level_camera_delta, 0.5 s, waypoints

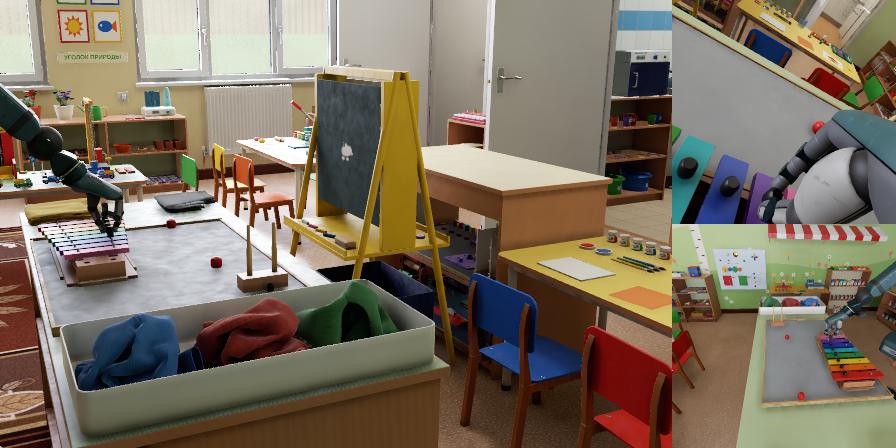R -528 429 1657, -3 99 14, 99 1 15, 3, tips 15 34 124, 16 59 126, 7 45 62. Base. Camera 534, 0 25 97, 100 0 0

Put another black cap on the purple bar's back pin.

R502502498499500500497t501510497i502491497m500500500 B500500500
